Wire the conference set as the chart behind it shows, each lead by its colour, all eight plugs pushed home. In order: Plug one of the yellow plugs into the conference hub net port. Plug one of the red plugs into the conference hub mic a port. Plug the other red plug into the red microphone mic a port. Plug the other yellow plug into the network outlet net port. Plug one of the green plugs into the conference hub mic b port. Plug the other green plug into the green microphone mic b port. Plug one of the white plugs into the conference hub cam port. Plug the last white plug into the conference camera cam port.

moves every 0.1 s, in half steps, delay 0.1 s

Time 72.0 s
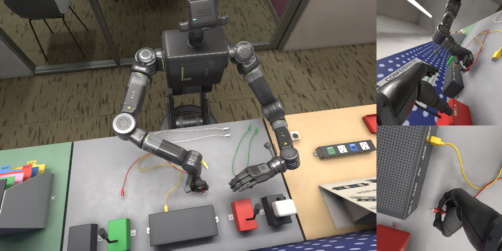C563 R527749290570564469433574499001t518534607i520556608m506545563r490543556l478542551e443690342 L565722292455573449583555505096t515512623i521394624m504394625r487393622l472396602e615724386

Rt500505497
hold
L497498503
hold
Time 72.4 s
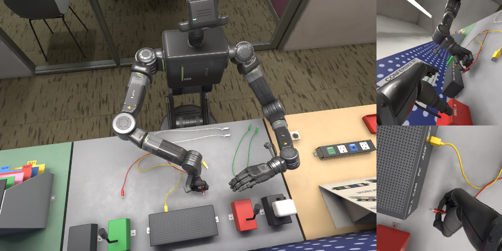C563 R527749290570564468432574499001t518534607i519556608m506545563r490543556l478542551e443690342 L565722292455573449583555505096t515512623i521394624m504394625r487393622l472396602e615724386

L497498503
hold
hold
R500498490504500499500
R501498477506500499500
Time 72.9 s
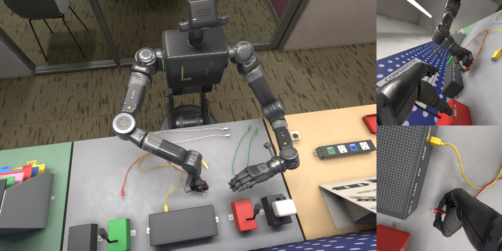C563 R527749290570564469432574499001t517534607i519556608m506545563r490543556l478542551e443690342 L564722292455573449583555505096t515512623i521394624m504394625r487393622l472396602e615724386

R502498469508500498500
R504498469508500500500
R504498469508500500500
R504498472508500500500
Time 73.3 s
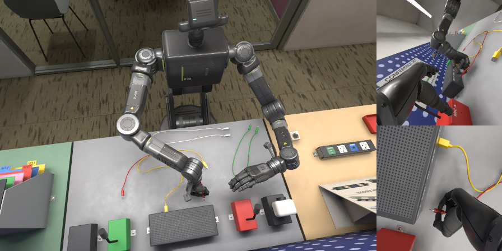C563 R528750284570565472433574503001t517534607i519556608m506545563r490543556l478542551e447691342 L564722292455573449583555505096t515512623i521394624m504394625r487393622l472396602e615724386

R502500479
R501498487
R500498490
R500496492
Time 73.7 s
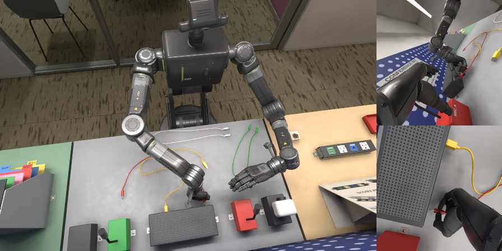C563 R528750280570566474433574505001t517534607i519556608m506545563r490543556l478542551e452691341 L564722292455573449583555505096t515512623i521394624m504394625r487393622l472396602e615724386

R500496492
R500498492
R500498490
R500498490t502506497i501494497
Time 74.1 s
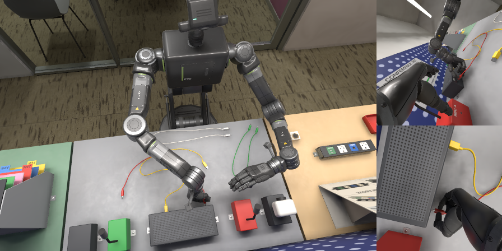C563 R529750278570566474433574505001t517534606i519556608m506545563r490543556l478542551e454691341 L564722292455573449583555505096t515512623i521394624m504394625r487393622l472396602e615724386

Rt503507496i501493496
Rt503508496i501492495
Rt503509496i501491495
Rt502511495
